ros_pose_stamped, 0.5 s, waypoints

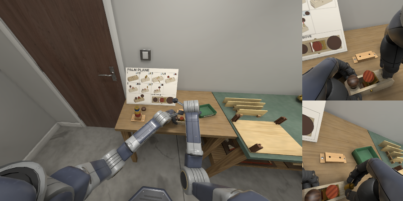R 565 -203 62, -1 0 -100, 81 -59 -1, 12, tips 16 34 124, 23 61 125, 6 62 125, -10 40 60, -22 40 54. L 562 -122 28, 5 -53 -85, -100 -7 -1, 32, tips 15 -23 124, 24 -70 125, 6 -70 125, -10 -43 56, -22 -42 51. Base. Head 6 43. Camera 116 9 625, 73 8 -68, 11 -99 0
right_pose: {position: {x: 0.5655, y: -0.2026, z: 0.0618}, orientation: {x: -0.892, y: -0.453, z: 0.002, w: 0.002}}
right_gripper: {position: 0.0120}
right_thumb: {thumb_x: 0.0160, thumb_y: 0.0341, thumb_z: 0.1237}
right_index: {index_x: 0.0234, index_y: 0.0607, index_z: 0.1248}
right_middle: {middle_x: 0.0061, middle_y: 0.0616, middle_z: 0.1252}
right_ring: {ring_x: -0.0099, ring_y: 0.0403, ring_z: 0.0601}
right_little: {little_x: -0.0218, little_y: 0.0395, little_z: 0.0543}
left_pose: {position: {x: 0.5617, y: -0.1220, z: 0.0277}, orientation: {x: 0.704, y: -0.655, z: 0.205, w: 0.185}}
left_gripper: {position: 0.0318}
left_thumb: {thumb_x: 0.0155, thumb_y: -0.0232, thumb_z: 0.1239}
left_index: {index_x: 0.0241, index_y: -0.0699, index_z: 0.1252}
left_middle: {middle_x: 0.0058, middle_y: -0.0701, middle_z: 0.1247}
left_ring: {ring_x: -0.0097, ring_y: -0.0426, ring_z: 0.0559}
left_little: {little_x: -0.0221, little_y: -0.0421, little_z: 0.0508}
base: {forward: 0.0000, left: 0.0000, turn_left: 0.000}
head: {pan: 0.106, tilt: 0.751}

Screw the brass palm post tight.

right_pose: {position: {x: 0.5659, y: -0.2029, z: 0.0612}, orientation: {x: -0.529, y: -0.849, z: -0.002, w: 0.002}}
right_gripper: {position: 0.0119}
right_thumb: {thumb_x: 0.0159, thumb_y: 0.0347, thumb_z: 0.1233}
right_index: {index_x: 0.0234, index_y: 0.0608, index_z: 0.1247}
right_middle: {middle_x: 0.0061, middle_y: 0.0618, middle_z: 0.1251}
right_ring: {ring_x: -0.0100, ring_y: 0.0403, ring_z: 0.0602}
right_little: {little_x: -0.0215, little_y: 0.0395, little_z: 0.0544}
left_pose: {position: {x: 0.5618, y: -0.1223, z: 0.0256}, orientation: {x: 0.705, y: -0.654, z: 0.203, w: 0.184}}
left_gripper: {position: 0.0177}
left_thumb: {thumb_x: 0.0185, thumb_y: -0.0562, thumb_z: 0.1129}
left_index: {index_x: 0.0218, index_y: -0.0522, index_z: 0.1202}
left_middle: {middle_x: 0.0060, middle_y: -0.0543, middle_z: 0.1187}
left_ring: {ring_x: -0.0098, ring_y: -0.0428, ring_z: 0.0558}
left_little: {little_x: -0.0218, little_y: -0.0421, little_z: 0.0507}
base: {forward: 0.0001, left: -0.0001, turn_left: 0.000}
head: {pan: 0.104, tilt: 0.751}
